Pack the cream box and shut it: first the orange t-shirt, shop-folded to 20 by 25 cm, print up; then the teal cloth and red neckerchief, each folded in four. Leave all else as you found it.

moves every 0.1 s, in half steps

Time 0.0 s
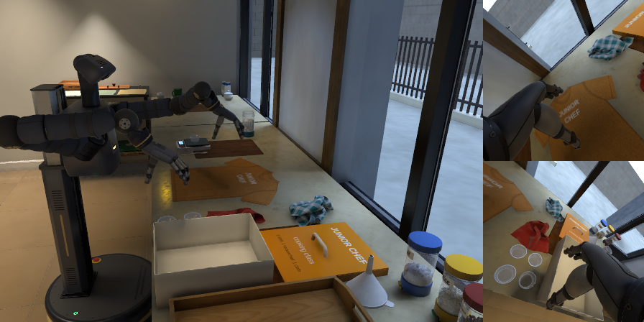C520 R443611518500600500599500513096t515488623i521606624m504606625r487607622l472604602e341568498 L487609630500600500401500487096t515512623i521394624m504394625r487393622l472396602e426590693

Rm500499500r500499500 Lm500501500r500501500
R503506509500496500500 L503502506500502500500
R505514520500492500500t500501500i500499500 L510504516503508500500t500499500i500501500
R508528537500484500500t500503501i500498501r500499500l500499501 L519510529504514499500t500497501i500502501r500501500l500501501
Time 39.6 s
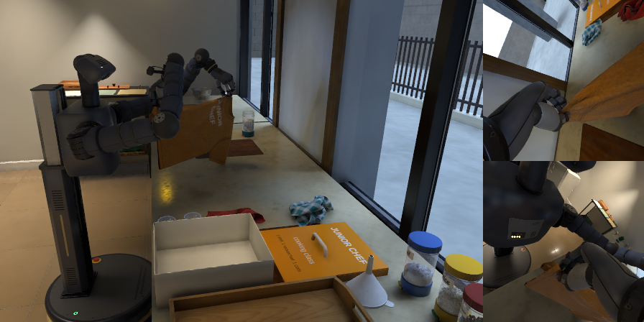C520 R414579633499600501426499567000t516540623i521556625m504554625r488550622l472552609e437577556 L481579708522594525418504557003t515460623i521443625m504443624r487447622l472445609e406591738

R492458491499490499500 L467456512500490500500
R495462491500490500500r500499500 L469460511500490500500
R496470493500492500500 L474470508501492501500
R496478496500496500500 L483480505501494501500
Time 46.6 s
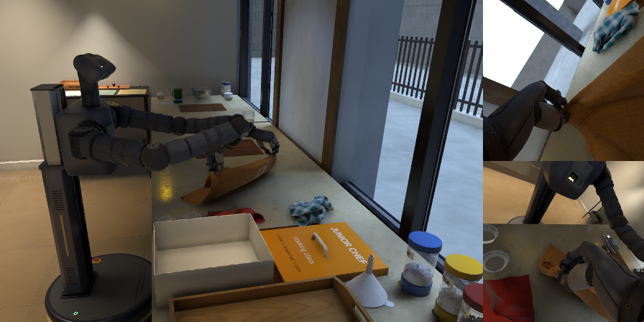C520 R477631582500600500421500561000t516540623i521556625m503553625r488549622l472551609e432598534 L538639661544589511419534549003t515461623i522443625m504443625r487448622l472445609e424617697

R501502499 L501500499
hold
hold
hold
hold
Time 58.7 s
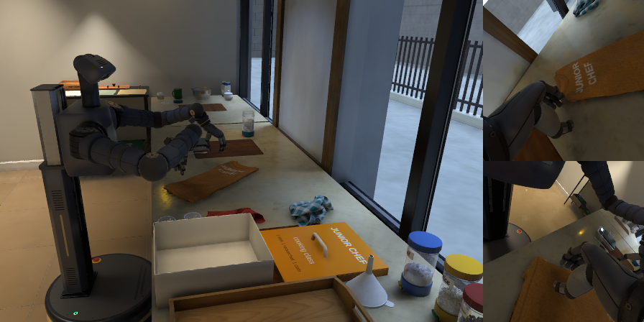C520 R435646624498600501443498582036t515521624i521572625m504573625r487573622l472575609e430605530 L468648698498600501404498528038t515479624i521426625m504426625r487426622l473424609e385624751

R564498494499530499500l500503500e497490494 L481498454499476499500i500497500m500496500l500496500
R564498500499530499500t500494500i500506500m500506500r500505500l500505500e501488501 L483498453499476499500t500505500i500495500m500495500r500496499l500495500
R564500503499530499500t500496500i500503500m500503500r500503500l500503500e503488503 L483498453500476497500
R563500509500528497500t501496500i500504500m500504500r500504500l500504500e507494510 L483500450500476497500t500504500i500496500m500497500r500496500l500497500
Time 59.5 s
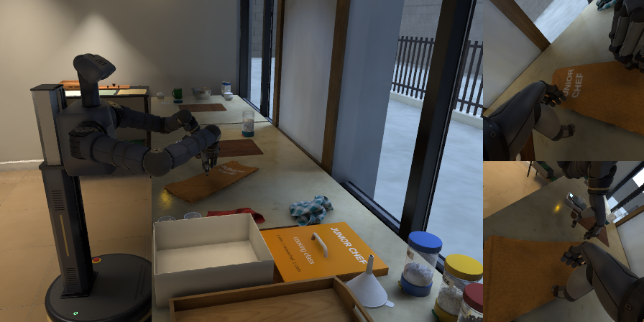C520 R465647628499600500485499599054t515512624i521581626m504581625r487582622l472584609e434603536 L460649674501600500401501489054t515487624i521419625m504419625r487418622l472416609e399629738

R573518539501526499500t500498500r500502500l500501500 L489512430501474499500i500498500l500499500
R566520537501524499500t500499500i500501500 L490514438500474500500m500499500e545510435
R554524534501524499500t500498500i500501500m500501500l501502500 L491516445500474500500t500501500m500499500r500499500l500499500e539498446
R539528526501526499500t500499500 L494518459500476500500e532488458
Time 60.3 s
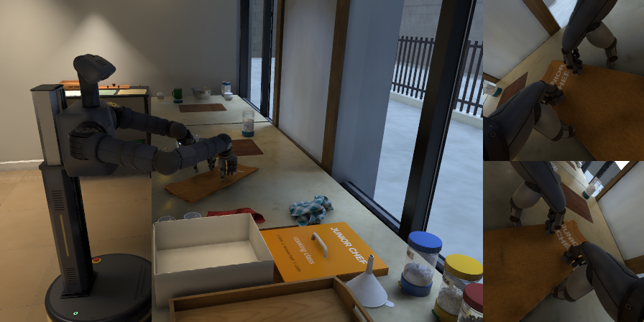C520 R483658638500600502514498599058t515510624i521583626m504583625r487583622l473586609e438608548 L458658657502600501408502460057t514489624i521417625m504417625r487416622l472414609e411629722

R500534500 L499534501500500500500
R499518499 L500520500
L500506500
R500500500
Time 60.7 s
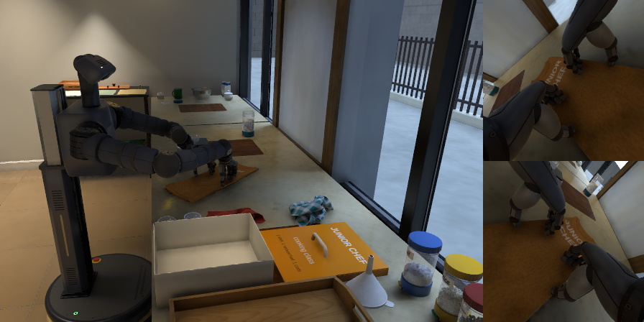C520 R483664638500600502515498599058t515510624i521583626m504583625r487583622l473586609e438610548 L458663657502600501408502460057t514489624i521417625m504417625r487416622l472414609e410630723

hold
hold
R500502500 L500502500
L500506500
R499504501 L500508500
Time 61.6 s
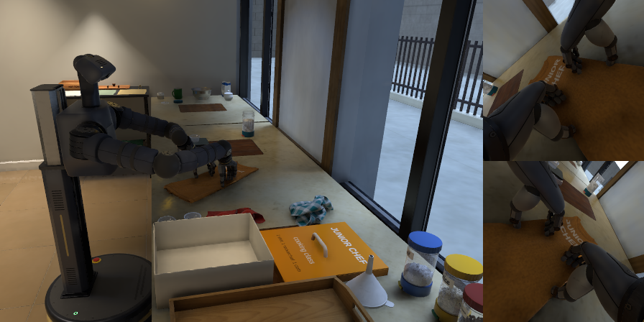C520 R483664638500600502515498599058t515510624i521583626m504583625r487583622l473586609e438610548 L458665657502600501408502460057t514489624i521417625m504417625r487416622l472414609e410631723

hold
R501504499
L499506499m499499500
Li500499500
R500502500
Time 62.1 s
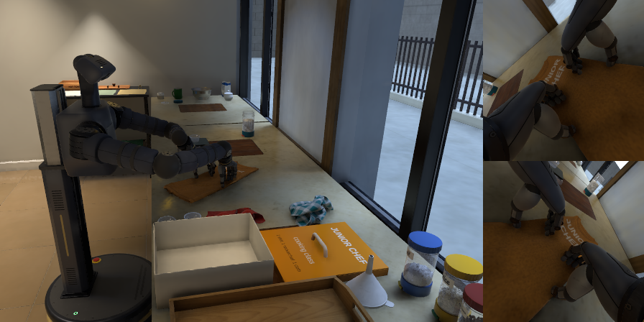C520 R483665638500600502515498599058t515510624i521583626m504583625r487583622l473586609e438611548 L458665657502600501408502460058t514489625i521417625m504416625r487416622l472414609e410631723

R500504500 L499504501t502501500
hold
R500504500
Rt499504500i500496500m500496500r500496500l500496500 L500506500t501497499i500504500m500504500r500504500l500504500
Rt500505500i500495500m500495500r500495500 Lt500496500i500505500m500505500r500505500
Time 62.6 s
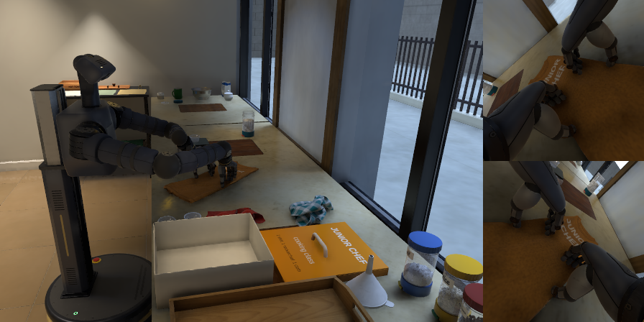C520 R483665638500600502515498599057t515511624i521583626m504583625r487583622l473585609e438611548 L458665657502600501408502460057t515489625i521417625m504417625r487417622l472415609e410631723

R500506500t500505500r500495500l500496500 Lt500496500i500505500l500504500
Rt500505500i500495500m500495500r500495500l500496500 Lt500495500i500505500m500505500r500505500l500504500
Ri500495500m500495500r500495500l500496500 Li500505500m500505500r500505500l500504500
R503504500t500504500i500495500r500495500l500496500 L500506500t500496500i500505500m500505500r500505500l500504500
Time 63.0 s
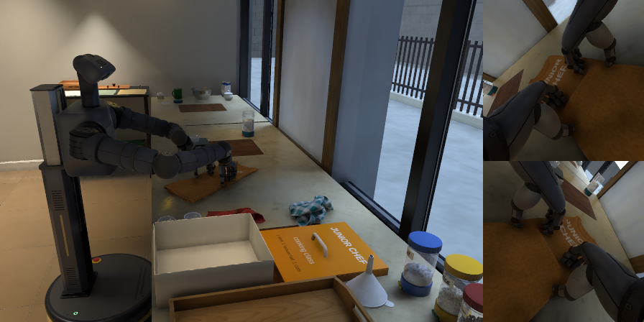C520 R483665638500600502515498599047t515515624i521577626m504577625r487576622l473580609e438611548 L458665657502600501408502460048t515486624i521423625m504423625r487423622l472421609e410631723

Rt500504500i500494500m500495500r500494500l500496500 Lt500495500i500505500m500505500r500505500l500504500
Rt500504500i500494500m500496500r500494500l500496500 Li500505500m500505500r500506500l500504500
R500506500t500504500i500494500m500496500r500494500l500496500 Lt501495500i500505500m500505500r500506500l500504500
Rt500505500i500494499m500496500r500494500l500496500 Lt501495500i500505500m500505500r500506500l500505500
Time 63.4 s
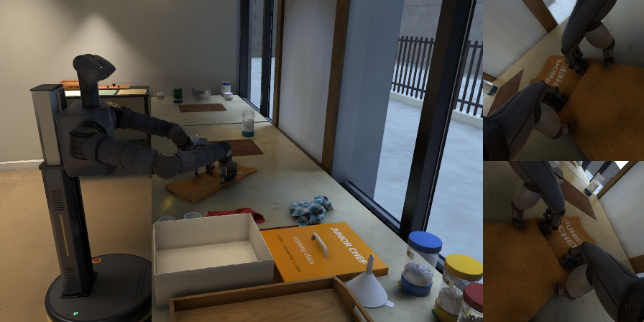C520 R483665638500600502515498599040t515518624i521573626m504572625r487570622l473575609e438611548 L458665657502600501408502460041t514483624i521427626m504427625r487429622l472425609e410631723

Ri500493499m500496500r500494500l500496500 Lt501495500i500506500m500505500r500506500l500505500
Rt500505500m500496500r500494500l500496500 Lt500495500i500506500m500505500r500506500l500505500
Rt500505500m500496500r500494500l500496500 Lt500495500i500506500m500505500r500506500l500505500
Rt500505500i500496500m500496500r500494500l500495500 Lt500495500i500507500m500505500r500506500l500505500
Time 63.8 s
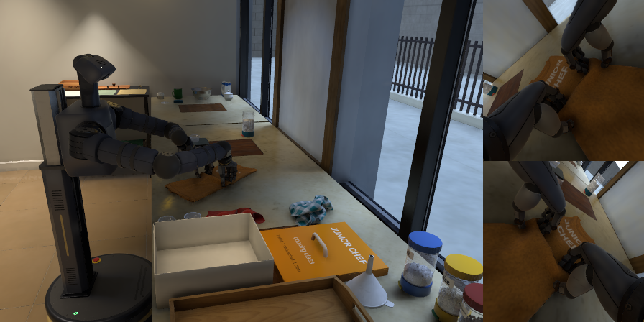C520 R483665638500600502515498599030t515522624i521566625m504568625r487562622l473570609e438611548 L458665657502600501408502460031t515479624i521433626m504433625r487437622l472432609e410631723

Rt500505500m500496500r500494500l500495500 Lt500494500i500507499m500505500r500506500l501506500
R501504499t500506500i500496500m500495500r500494499l500495500 Lt500494500i499508499m500505500r500506500l501506500
Rt500506500i499496500r500494499l500495500 Lt500494500i499508499m500505500r500506500l500506500
R501506499t500506500i499496500m500495500r500494500l500494500 Lt500494500m500505500r500506500l500506500
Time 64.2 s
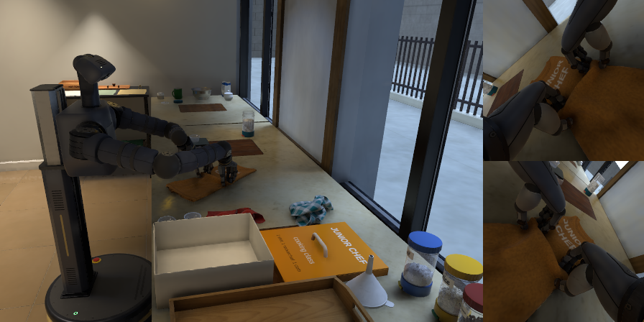C520 R483665638500600502515498599021t515527625i521562625m504563625r487555621l472564609e438611548 L458665657502600501408502460020t515474625i521439626m504439625r487444622l473439609e410631723

Rt500506500i500496500m500495500r500495500l500494500 Lt500493500i500506500m500505500r500506499l500506500
Rt500506500i500495500m500495500r500495500l500494500 Lt500493500i500506500m500505500r500507499l500506500
Rt500506500i500494500m500495500r500495500l500494500 Lt500493500i500507500m500506500l500506500
Rt500507500i500494500m500495500l500494500 Lt500492500i500509499m500506500l500506500
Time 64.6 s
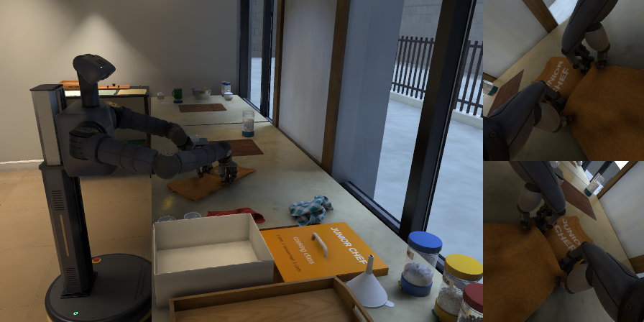C520 R483665638500600502515498599012t515532625i521559626m504558625r487549622l472556610e438611548 L458665657502600501408502460010t515469625i521443627m504444626r487452622l472446610e410631723

Rt500508500i500493500m500495500l500494500 Lt500491499i500510497m500506499l500505500
Rt500508499i500492499m500494500l500494500 Lt500495499m500507499
Rt500505499i500491498m500494499 Lt500493498i499505498m500505499
R501506499i499491498m500493499 Lt501486496i499506498m500503498
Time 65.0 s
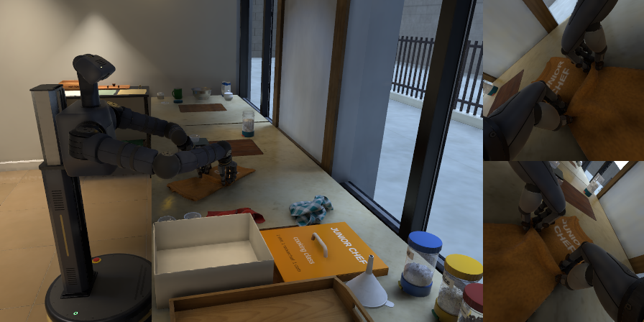C520 R483665638500600502515498599004t515535626i522554627m504554626r487547622l472549610e438611548 L458665657502600501408503460005t514469626i521450626m504448627r487453621l472451610e410631723

Rt500507499i499495499m500497499 L499506501t502479494i499508497m501504497
Rt501513496i499493497m500497498 Lt502476493i499510496m501505497
Rt501520494i499491496m501495497 L499508501
Rt502523493i499488496m501494497
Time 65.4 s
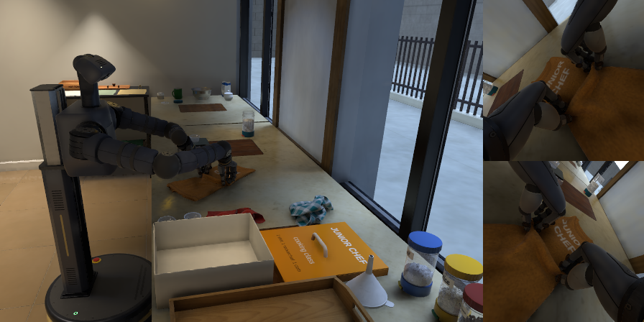C520 R483665638500600502515498599003t515536626i522554626m504553626r487547622l472549610e438611548 L458665657502600501408502460004t515467626i522449626m504448626r487453621l472451610e410631723

hold
hold
Rm500493497
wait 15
R504502499 L499506501
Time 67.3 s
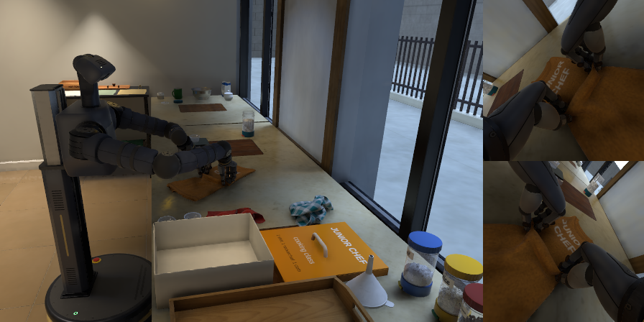C520 R483665638500600502515498599002t515536626i522553626m504553626r487547622l472549610e438611548 L458665657502600501408502460004t515467626i521449626m504448626r487453621l472451610e410631723

R504500499 L499502501
R501494499 L501496501
R501488499 L500490500
R501482499 L499484501
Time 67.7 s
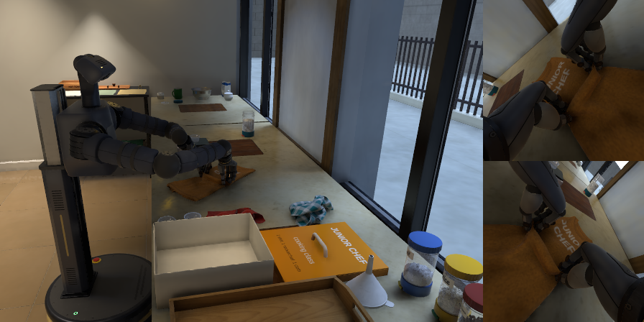C520 R483664638500600502515498599002t515536626i522553626m504553626r487547622l472549610e438610548 L458664657502600501408502460003t515467626i521449626m504448626r487453621l472451610e410631723

R501474499 L499476501
R501468499 L499468501
R503464500 L499464499e513468502
R500458500 L500460500e515452505
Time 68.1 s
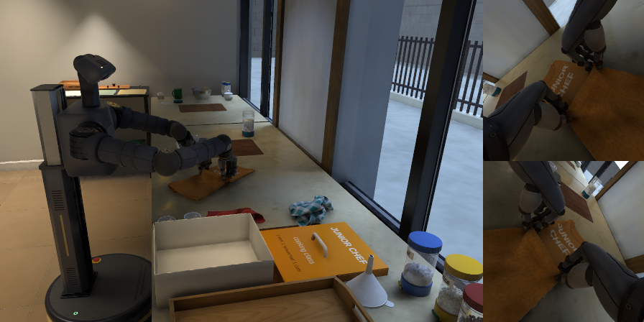C520 R483657638500600502515498599002t515536626i522553626m504553626r487547622l472549610e438608547 L458658657502600501408502460003t515467626i521449626m504448626r487452621l472451610e412627723

R500454500 L500454500e515444507
R500454500 L499452501e513444507
R500454500 L499454501e510446507
R500458500m501493497 L500460500e508444506
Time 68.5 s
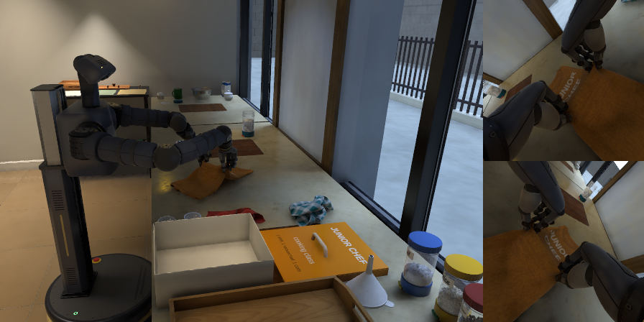C520 R483649638500600502515498599002t515536626i522553626m504553626r487547622l472549610e438603547 L458649657502600501408502460003t515467626i521449626m504448626r487452621l472451610e415615724

R500466500 L500466500e507448502
R500482500 L500480500e503470503
R500494500i498488496
hold
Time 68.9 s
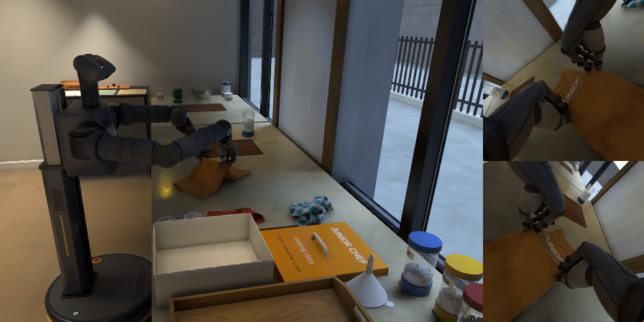C520 R483643638500600502515498599002t515536626i522553626m504553627r487547622l472549610e438601547 L458643657502600501408502460003t515467626i521449626m504448626r487452621l472451610e416608725

hold
hold
hold
R500490500 L497490500e501486499
R500480500 L499478501e501472501
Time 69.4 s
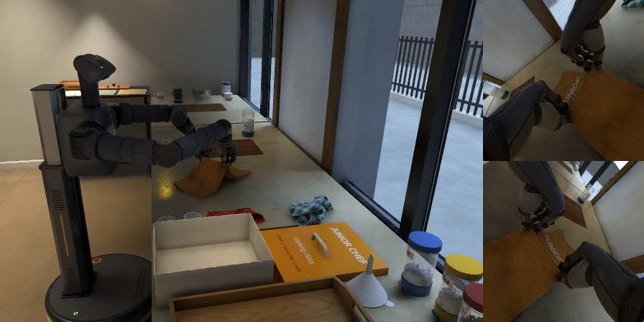C520 R483642638500600502515498599002t515536626i522553626m504553627r487547622l472549610e438600547 L458642657502600501408502460003t515467626i521449626m504448626r487452621l472451610e416607725

R501466499 L499466501e501458501
R500458497 L499456501
R500450500e499488501 L500448500e497430503
R500444500e500470506 L500444500e493412504
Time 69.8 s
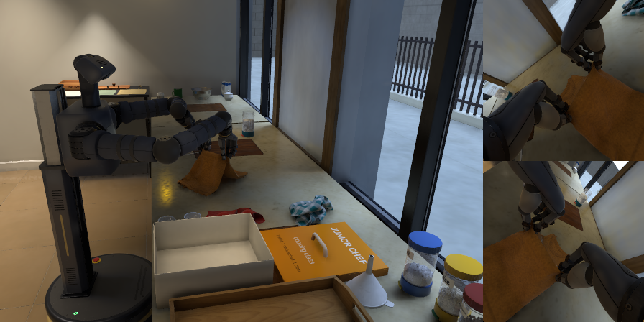C520 R483633638500600502515498599002t515536626i522553626m504553627r487547622l472549610e438597548 L458633657502600501408502460003t515467626i521449626m504448626r487452621l472451610e416597725

R500442500499498499500 L499440501e489416503
R500440500 L497440500e489432500
R500444500500500500500 L499442501e486438500
R501442499500502500500 L500442500500502500500e484440498
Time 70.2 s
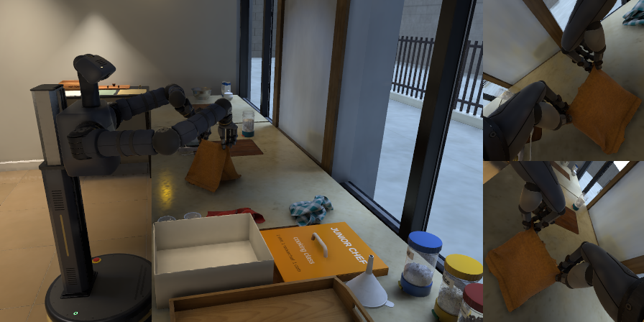C520 R483620638500600502515498599002t515536626i522553626m504553627r487547622l472549610e438590549 L458620657502600501408502460003t515467626i522449626m504448626r487452621l472451610e413581725

R500442497500502500500 L500440500500504500500e486452497
R500440497500504500500 L500440500e489466497
R502442496 L503440500500504500500e492472494
R504442496500504500500 L504442499500504500500e487462495
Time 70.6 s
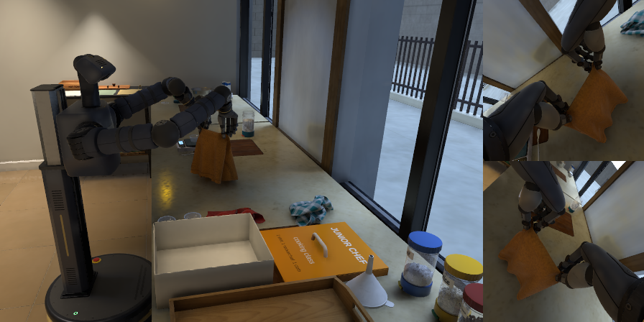C520 R483609638500600502517498599002t515536626i522553626m504553627r487547622l472549610e437584551 L458609657502600501407502462003t515467626i522449626m504448626r487452621l472451610e411572724

R503442494500504500500 L506442500500504500500e482452492
R502442493500504500500 L506442497500504500500e485460493
R503442492499508499500 L506442497500508500500e490474493
R506444492499510499500 L509444497500512500500e492480494
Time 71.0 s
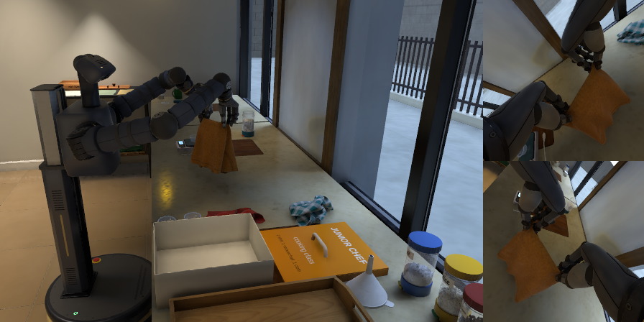C520 R484597636501600502521498598002t515536626i522553626m504553627r487547622l472549610e436577553 L460597657502600501406502466003t515467626i521449626m504448626r487452621l472451610e408564723

R506446489500514500500 L513446496500514500500e493482493
R507446485500516500500 L516446496500516500500e495482491
R509446480500516500500 L517446492500516500500
R508448479500516500500 L521448491500516500500
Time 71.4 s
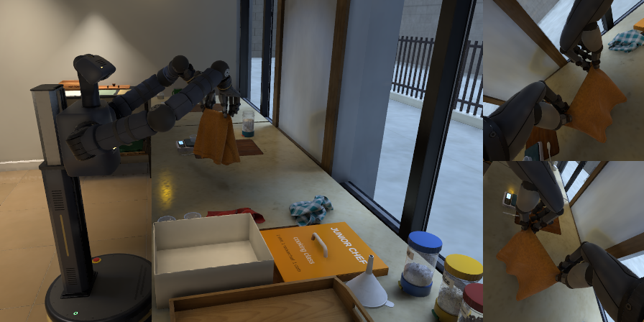C520 R486584633501600502533498595002t515536626i522553626m504553627r487547622l472549610e434571554 L463584655501600500403501478003t515467626i521449626m504448626r487452621l472451610e407561721

R510448476500516500500 L526448489501516499500
R512448475500516500500 L527448488500516497500
R511452473500514500500 L524452488499516499500
R509458475500514500500 L523458489500514500500
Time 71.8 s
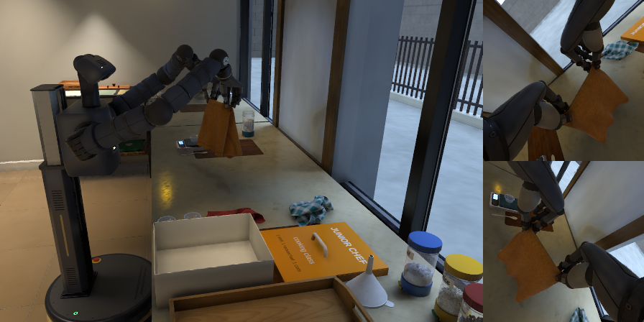C520 R488573627501600502543498590002t515536626i522553626m504553627r487547622l472549610e432565554 L469573653502600500401502489003t515467626i521449626m504448626r487452621l472451610e408558716

R506468480499510499500 L520468492500510500500
R506476486499508499500 L516478493501508499500
L509488497
hold
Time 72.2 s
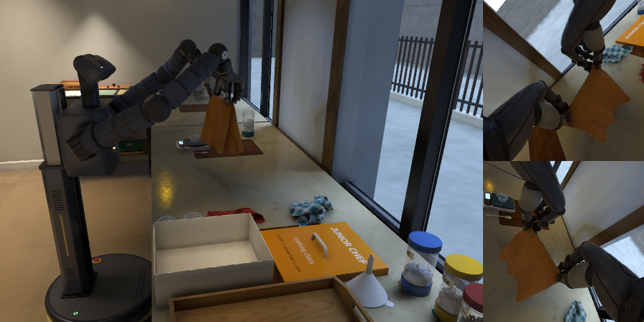C520 R489569625501600502548498588002t515536626i522553626m504553627r487547622l472549610e431563555 L472569651502600501400502494003t516467626i521449626m504448626r487452621l472451610e408556712

R500500500
hold
hold
hold
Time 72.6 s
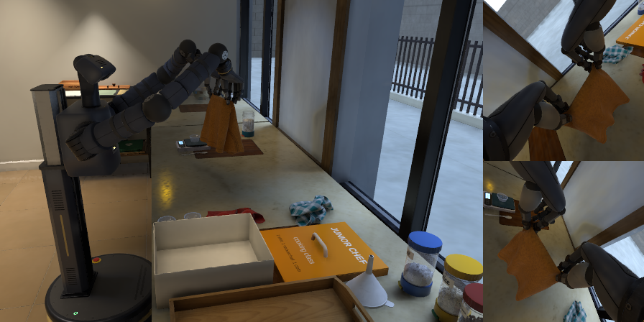C520 R489569625501600501547498588002t515536626i522553626m504553627r487547622l472549610e431563555 L472569652502600501400502494003t516467626i521449626m504448626r487452621l472451610e408556712

hold
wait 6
R504502507 L504502507499500499500
R510506516501500499500 L510506516
R516510526503500500500 L515510527500500497500
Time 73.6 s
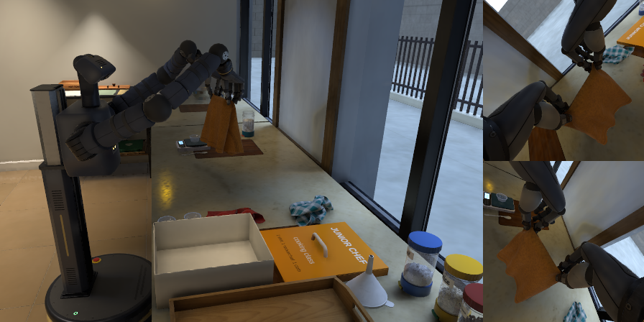C520 R489570626501600502547498588002t515536626i522553626m504553627r487547622l472549610e431563556 L472570652503600500400503494003t516467626i521449626m504448626r487452621l472451610e408557714

R522514532504498499500 L519514534500498497500
R525518537504498499500e508504531 L523520539500498494500
R526522539504498496500 L525524540500498494500
R526524539504498496500 L523524539500500494500
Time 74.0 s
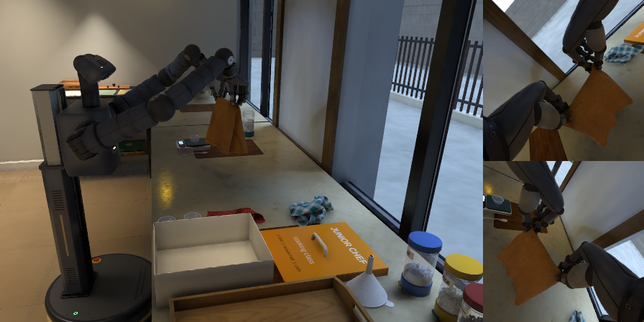C520 R494573633502600505546495588002t515536626i522553626m504553627r487547622l472549610e433564563 L477573660506600500400506493003t516467626i521449626m504448626r487452621l472451610e408561719

R526526536506498497500 L523526536500498494500
R525528532506500497500 L523528533500498494500e494516525
R525530529506500497500 L523530530500498494500e492516524
R522532526506498497500 L521530527500500494500
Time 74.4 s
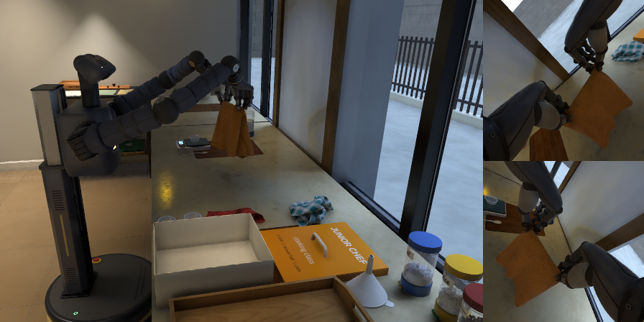C520 R500579641504600508545491589002t515536626i522553626m504553627r487547622l472549610e435568569 L482579667510600500401510491003t516467626i522449626m504448626r487452621l472451610e407565725

R521532525506498497500 L519532526500498494500
R522534520504500496500 L521534522502498493500
R522534518504500496500 L521536519502500493500
R522538515506500497500 L521538516502500493500
